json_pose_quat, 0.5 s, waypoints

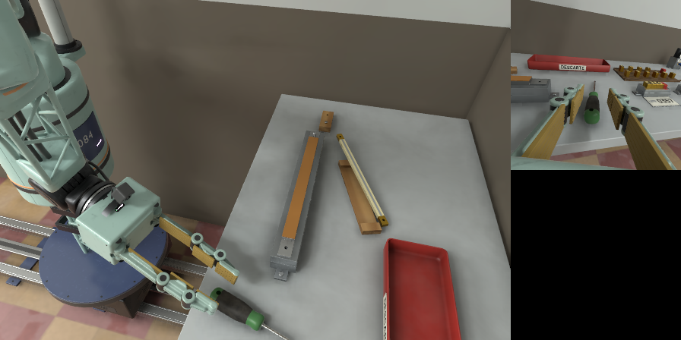R 669 -375 63, 94 -25 -25, -26 -97 0, 50. Camera 815 -641 600, -20 70 -68, 96 27 -1
{"arm": {"position": [0.669, -0.375, 0.063], "rotation": [0.079, 0.784, -0.102, 0.607], "gripper": 0.050}}

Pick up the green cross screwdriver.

{"arm": {"position": [0.687, -0.376, 0.019], "rotation": [0.087, 0.730, -0.094, 0.671]}}
